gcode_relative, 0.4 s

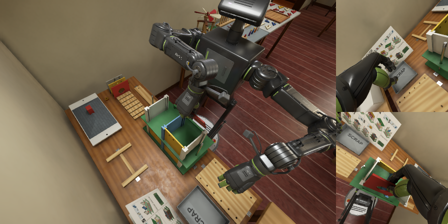R 417 104 406, -42 0 -91, 91 -9 -42, 1, tips 15 38 124, 25 53 126, 7 55 125, -10 43 56, -22 42 51. L 492 372 308, 0 -1 -100, -95 32 -1, 21, tips 15 -29 124, 24 -64 126, 7 -65 125, -10 -41 66, -22 -39 60. Base. Camera 760 285 939, -42 -39 -82, -72 70 4

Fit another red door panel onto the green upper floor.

T1 G91 G1 X-4.1 Y-1.8 Z-13.1 A-2.6 B0.1 C-3.2 S0.0
T2 G91 G1 X0.1 Y0.3 Z-0.2 A0.0 B0.0 C0.0 S20.8
